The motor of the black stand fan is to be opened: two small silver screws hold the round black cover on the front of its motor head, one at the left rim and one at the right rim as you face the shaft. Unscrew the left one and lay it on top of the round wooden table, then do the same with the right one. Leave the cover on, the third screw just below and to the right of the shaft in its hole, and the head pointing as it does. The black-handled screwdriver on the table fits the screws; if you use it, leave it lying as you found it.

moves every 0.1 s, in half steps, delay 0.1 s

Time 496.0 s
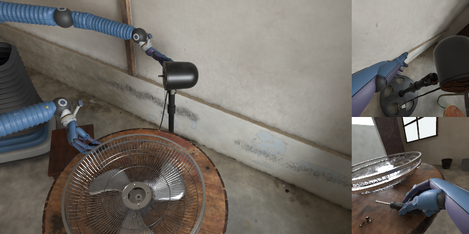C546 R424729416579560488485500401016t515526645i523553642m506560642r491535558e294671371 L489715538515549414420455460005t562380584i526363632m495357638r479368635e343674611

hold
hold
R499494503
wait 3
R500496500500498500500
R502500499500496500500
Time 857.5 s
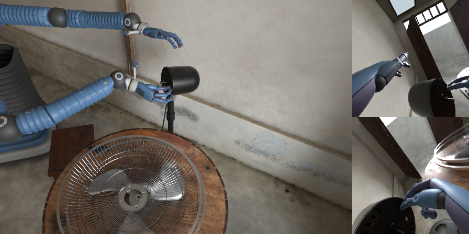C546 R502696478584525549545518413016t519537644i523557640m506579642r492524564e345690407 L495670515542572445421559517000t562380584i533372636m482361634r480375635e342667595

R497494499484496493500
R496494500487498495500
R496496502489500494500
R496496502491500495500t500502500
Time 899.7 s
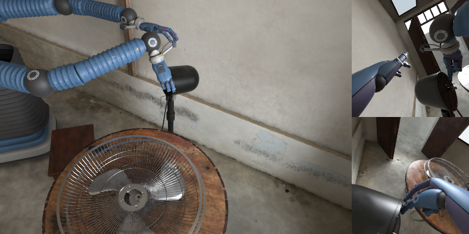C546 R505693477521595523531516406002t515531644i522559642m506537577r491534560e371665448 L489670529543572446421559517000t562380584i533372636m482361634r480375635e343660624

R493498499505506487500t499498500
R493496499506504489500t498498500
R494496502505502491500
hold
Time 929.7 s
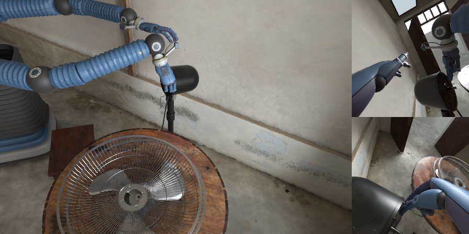C546 R505693478507593537541531414003t516527644i516557643m503533580r492531571e372664452 L489670529543572446421559517000t562380584i533372636m482361634r480375635e343661624

Rm499501501
Ri500495499
Rm498501501
hold
Ri500495498m498501501
Ri500495498
Rt501509500i501496499m499501501
Ri500496499m500501501
Rt501509500i499496499m501501501
Rt501509500
Rt501508499m501500501
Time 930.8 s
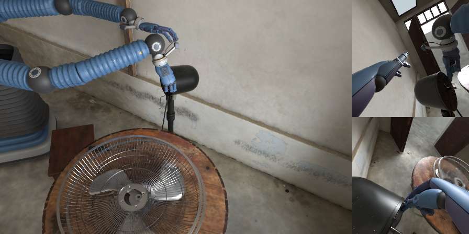C546 R505693478507593537541531414000t517536645i517557643m503534580r492531571e372664452 L489670529543572446421559517000t562380584i533372636m482361634r480375635e343661624

Rt501509499i499496498m501500501
Rt501509499i499495498
Rt501509499i499495499
Rt501509499i499495499m501501500
Rt501509499
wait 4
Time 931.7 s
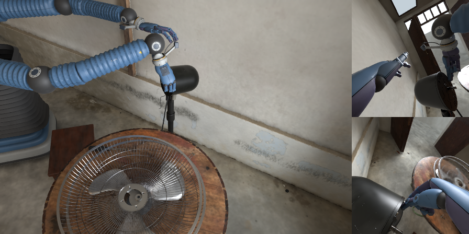C546 R505693479507593537542531415000t517540644i515557643m506534579r492531571e372664452 L489670529543572446421559517000t562380584i533372636m482361634r480375635e343661624

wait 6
Rt500503499i500498499
Rt500501500i500499500
Rt500499500i500501500m499500500
Ri501501500
Rt500500501i501501500
Rt500500501i500502500
Rt500495501i500505500
Rt499487500
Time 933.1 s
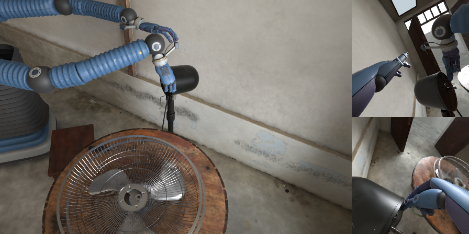C546 R505693479507593537542531415000t517537645i516559643m505533580r492531571e372664452 L489670529543572446421559517000t562380584i533372636m482361634r480375635e343661624

Rt498484499i500502499m500501501
Rt497484498i500498499
Rt498494499m500501500
Rt499500500i499498500
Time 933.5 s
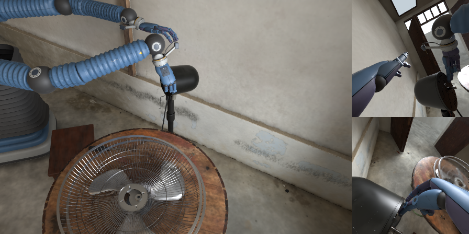C546 R505693478507593537541531414011t516522645i516562642m505534580r492531571e372664452 L489671529543572446421559517000t562380584i533372636m482361634r480375635e343661624

R496494500t499502500i499498500
R491494499
R482494494t500501500
R474492489
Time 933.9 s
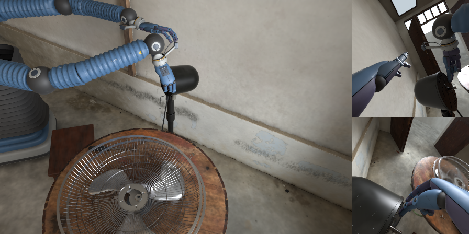C546 R504693478507593537541531414009t515523644i515561642m505534580r492531571e372664451 L489670529543572446421559517000t562380584i533372636m482361634r480375635e343661624

R462488481
R452486479
R451488477
R457490481m501500501e479508459
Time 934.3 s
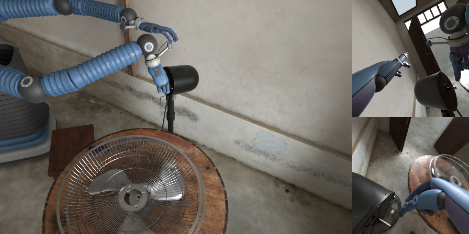C546 R497691474507593537542531414009t515523644i515561642m505534579r492531571e368666440 L489670529543572446421559517000t562380584i533372636m482361634r480375635e343661624

R471490488
R485492495
L494496502
R499496503m500501500
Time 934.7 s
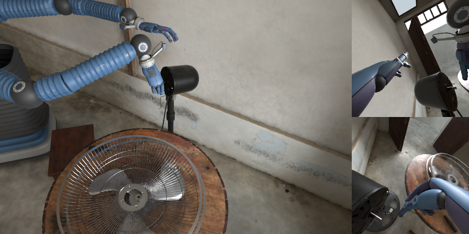C546 R492691472507593537542531414009t516523644i515561642m506533580r492531571e364667433 L489670529543572446421559517000t562380584i533372636m482361634r480375635e343661624

hold
hold
R496494502t499494500i500507501m500501505r500500501 L492494501
Rt500485501i500523503m499507526r499500516
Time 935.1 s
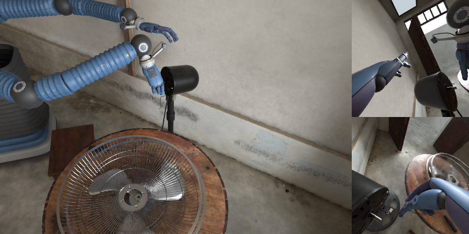C546 R492691472507593537541531414009t516523644i515561642m506534580r492531571e364667433 L489670529543572446421559517000t562380584i533372636m482361634r480375635e343661624

Rt499464498i505538502m498531551r498515545
Rt500457494i504532500m500567554r497551562
Rt500471496i503524498m501568535r499577548
Rt500482495i504515497m501538510r500556521
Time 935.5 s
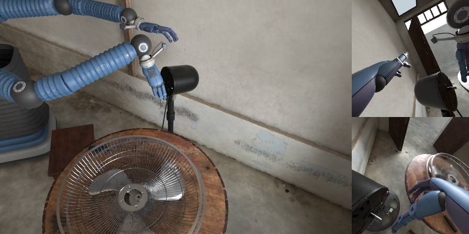C546 R492691472507593537542531414089t515485642i519599644m504580639r489560629e364667433 L489670529543572446421559517000t562380584i533372636m482361634r480375635e343661624

Rt500492497m501518500r501525502
Rr500513498
Rt500498499
Rr500508499
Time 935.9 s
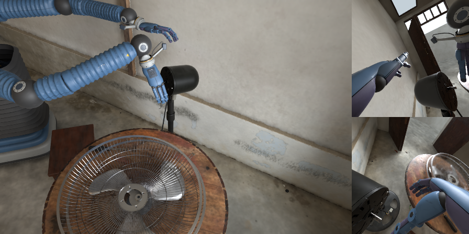C546 R492691472507593537542531414116t515473638i523611642m506610642r489607638e364667433 L489670529543572446421559517000t562380584i533372636m482361634r480375635e343661624

hold
hold
R483498490497502499500t500509503i500497500m500498500r500498500
R466504480496506500500t500521503i500494500m500494500r500494500
R444508465493512503500t500523503i500491500m500491500r500491500
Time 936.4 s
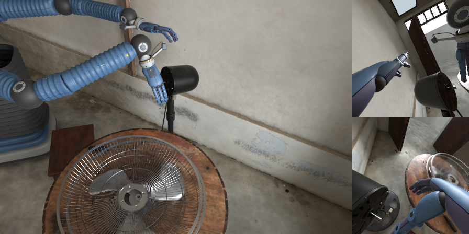C546 R491691471507593536541530414116t515475639i523610642m506610642r490611637e364667432 L489670529543572446421559517000t562380584i533372636m482361634r480375635e343661624

R430512457489514505500t500520502i500490500m500490500r500490500
R426514452489514505500t500512502i500490500m500489500r500490500
R426514452490514506500t500509501i500489500m500489500r500489500e463514448
R426514452490516506500t500501497i500489500m500489500r500489500e459508448
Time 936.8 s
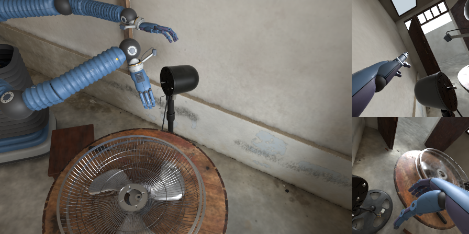C546 R478694462509595529532525409082t515501645i523598642m506598642r490599637e356671419 L489670529543572446421559517000t562380584i533372636m482361634r480375635e343661624

R424516453489516505500t500495496i500489500m500489500r500489500
R424516451487514505500i500489500m500489500r500489500
R426516451488514507500t500497500i500489500m500489500r500489500
R426514452490516506500i500489500m500489500r500489500 L494496502
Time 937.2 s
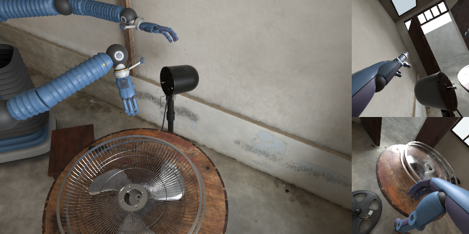C546 R463698452509598520521518404068t515501642i523584642m506584642r490585637e347672407 L489670529543572446421559517000t562380584i533372636m482361634r480375635e343661624

R426514452490516506500i500495500m500495500r500495500e456506457
R424516453489514505500t500505498i500495500m500495500r500495500
R426514452489514505500t500505500i500496500m500497500r500496500
R426516452490514506500t500507501e460490465
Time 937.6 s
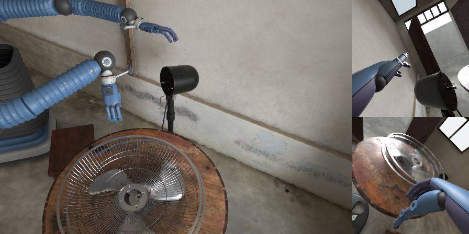C546 R447702441508599511510511401060t515500643i523575642m506574642r490576637e336673397 L489670529543572446421559517000t562380584i533372636m482361634r480375635e343661624

R429518449490514506500e452472462
R436520444491512504500t500505500e450480462
R443526441493508503500t500505500
R451530444495506504500t500502500i500499500
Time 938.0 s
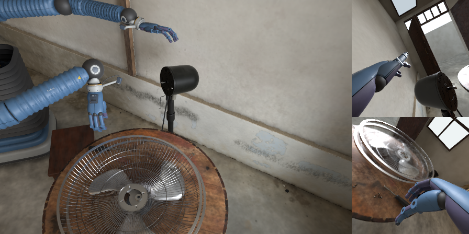C546 R433707429506600503499503400049t515507644i523571642m506572642r490572637e325669388 L489670529543572446421559517000t562380584i533372636m482361634r480375635e343661624

R460528450497506503500t500507501i500495499m500497499
R469518461t499500500i500501500m501500500
R478508472498502501500i500502500
R486502486m500501501
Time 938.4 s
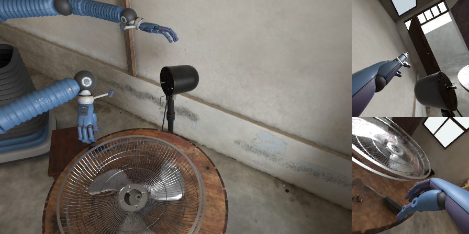C546 R424714418504600501496501400041t515514645i523568641m506570641r490572637e315671382 L489671529543572446421559517000t562380584i533372636m482361634r480375635e343661624

Rt500499500
hold
hold
hold
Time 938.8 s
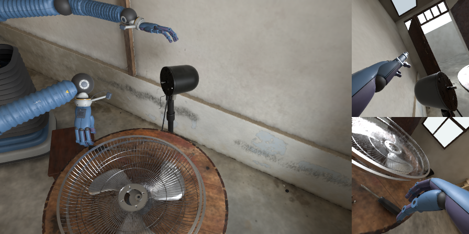C546 R422715416503600500495500400045t515511644i523571642m506571642r490572637e314672381 L489671529543572446421559517000t562380584i533372636m482361634r480375635e343661624

R498506501
R498522501
R498538501
R498546501
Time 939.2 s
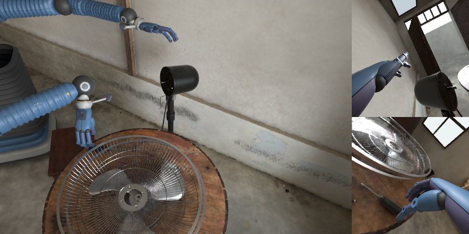C546 R422718416503600500495500400045t515511644i523571642m506571642r490572637e314672381 L489670529543572446421559517000t562380584i533372636m482361634r480375635e343661624

R498548501
R498542501 L494494500
R498532501
R498520501
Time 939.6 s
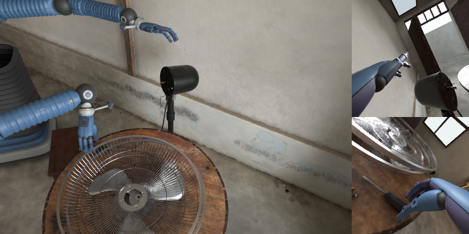C546 R422729416503600500495500400045t515511644i523571642m506571642r490572637e313674380 L489670529543572446421559517000t562380584i533372636m482361634r480375635e343661624

R498508501
hold
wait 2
R498498501
R498502501
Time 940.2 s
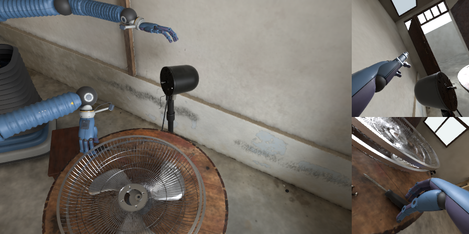C546 R423731416503600500495500400045t515511644i523571642m506571642r490572637e313675380 L489670529543572446421559517000t562380584i533372636m482361634r480375635e343661624

R498502501
R498502501
R496502502
R496502502
